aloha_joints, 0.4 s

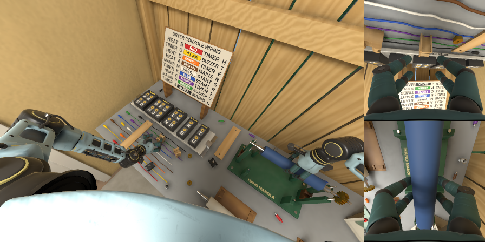R joints 13 75 -37 103 70 -71 48, 386 -411 1011, 0 0 -100, 91 -42 0, 42, tips 18 -29 130, 19 30 131, -19 30 131, -19 -29 131. L joints 51 54 -124 99 -40 -47 39, 412 246 896, 75 -16 -65, 21 98 0, 48, tips 18 32 131, 19 -32 131, -19 -32 131, -19 32 131. Torso joints 928. Base. Camera 121 16 1616, 53 13 -84, 24 -97 0
[0.890, 0.945, -2.155, 1.722, -0.695, -0.817, 0.673, 0.43, 0.018, 0.032, 0.131, 0.019, -0.032, 0.131, -0.019, -0.032, 0.131, -0.019, 0.032, 0.131, 0.233, 1.314, -0.650, 1.796, 1.223, -1.243, 0.829, 0.38, 0.018, -0.029, 0.130, 0.019, 0.030, 0.131, -0.019, 0.030, 0.131, -0.019, -0.029, 0.131, 0.928, 0.000, 0.000, 0.000]

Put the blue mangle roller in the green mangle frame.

[0.890, 0.946, -2.156, 1.722, -0.698, -0.817, 0.675, 0.43, 0.018, 0.032, 0.131, 0.019, -0.032, 0.131, -0.019, -0.032, 0.131, -0.019, 0.032, 0.131, 0.226, 1.138, -0.732, 1.599, 1.086, -1.140, 0.779, 0.25, 0.018, -0.003, 0.121, 0.019, -0.010, 0.113, -0.019, -0.010, 0.113, -0.019, 0.009, 0.114, 0.928, 0.000, 0.000, 0.000]
